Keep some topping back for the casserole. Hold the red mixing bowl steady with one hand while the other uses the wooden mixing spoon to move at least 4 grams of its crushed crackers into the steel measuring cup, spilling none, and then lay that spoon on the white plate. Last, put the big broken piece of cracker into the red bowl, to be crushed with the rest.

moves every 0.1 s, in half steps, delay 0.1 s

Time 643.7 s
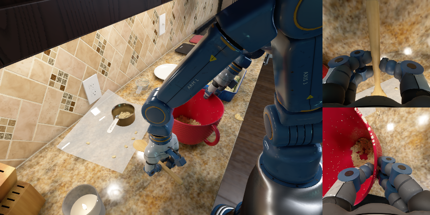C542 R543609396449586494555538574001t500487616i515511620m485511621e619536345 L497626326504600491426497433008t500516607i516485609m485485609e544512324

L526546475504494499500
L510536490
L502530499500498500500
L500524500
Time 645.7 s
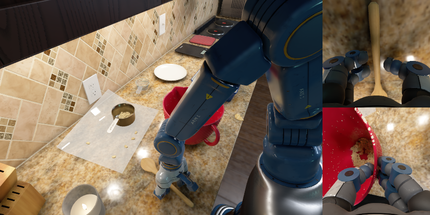C542 R543609396449586494555538574001t500487616i515511620m485511621e619536345 L503640320505600496430500429025t500525608i516477610m485477609e537518316

hold
L498486501
L495468504501500502500e524482514
L482452516504498505500e532476518
L466444534506498508500
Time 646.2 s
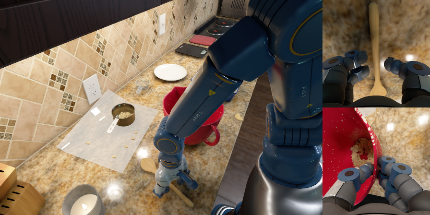C542 R543609396449586494555538574001t500487616i515511620m485511621e619536345 L502637320504600496430500429026t500525608i516477610m485477609e539516317

L447458552505496506500
L431482564504494502500
L421500571503494500500
L421508571501494502500
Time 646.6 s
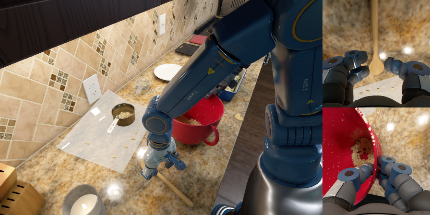C542 R543609396449586494555538574001t500487616i515511620m485511621e619536345 L492628331500600499432500427026t500525608i516477610m485477609e540515321

L423508573501494502500
L423508573500494500500
L424510569500494500500
L428510567498494501500e447548526
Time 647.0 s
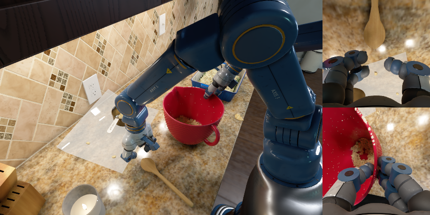C542 R543609396449586494555538574001t500487616i515511620m485511621e619536345 L474630347500600500435500424026t500525608i516477610m485477609e526524323

L443508554500494503500e460540526
L461504541e472530517
L480502520e483516508
L492500506500500500500
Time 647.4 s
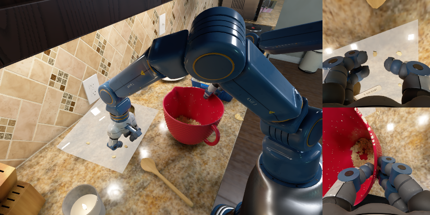C542 R543609396449586494555538574001t500487616i515511620m485511621e619536345 L461632359500600500439500421026t500525608i516477610m485477609e517533328

hold
hold
L501512502
L501526504
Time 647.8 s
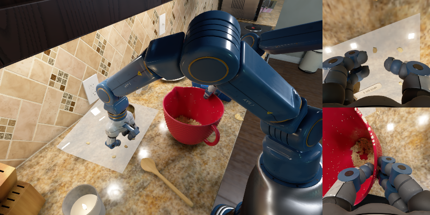C542 R543609396449586494555538574001t500487616i515511620m485511621e619536345 L460632360500600500439500421026t500525608i516477610m485477609e516534328

L502532506
L501530504
L501524502
L500516500
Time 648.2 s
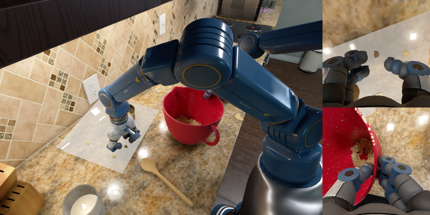C542 R543609396449586494555538574001t500487616i515511620m485511621e619536345 L460638361500600500438500421026t500525608i516477610m485477609e513538328

hold
hold
hold
hold
hold
